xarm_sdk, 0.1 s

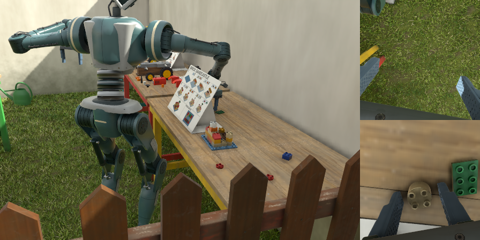R 490 -359 19, 0 1 -100, -49 -87 -1, 50. L 199 431 283, 0 0 -100, -1 100 0, 110. Base. Camera -1258 -817 653, 87 33 -37, 36 -93 2
right.set_servo_cartesian([490.3, -358.8, 19.4, -179.4, 0.1, -29.6])
right.set_gripper_position(384)
left.set_servo_cartesian([199.4, 431.4, 282.7, 179.8, -0.2, -179.6])
left.set_gripper_position(850)
base.move(0.0, 0.0, 0.0)

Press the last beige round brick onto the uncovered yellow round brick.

right.set_servo_cartesian([490.3, -358.7, 20.0, -179.4, 0.0, -29.7])
left.set_servo_cartesian([199.1, 431.5, 282.6, 179.8, -0.1, -179.6])
